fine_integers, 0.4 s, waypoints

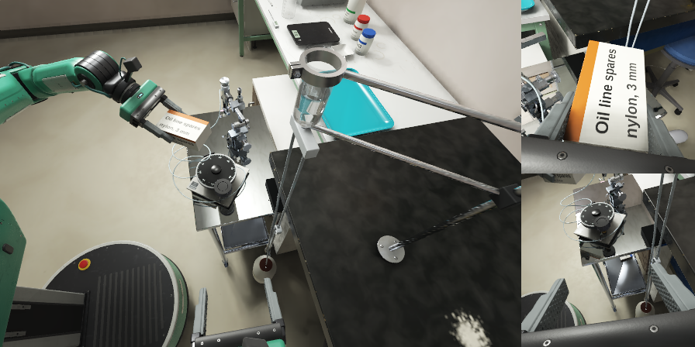R 538 -103 949, 8 82 -57, 100 -10 0, 94. L 461 319 895, 69 -51 -52, -60 -80 0, 69. Camera 549 -134 1381, 16 48 -86, 97 -24 5
53789,-10314,94896,-17322,-15682,-9026,9387,46134,31912,89491,23772,-7873,13323,6921

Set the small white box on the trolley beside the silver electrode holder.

53777,-10300,94857,-17324,-15692,-9027,9387,44456,45150,84843,26871,-2534,14308,6635
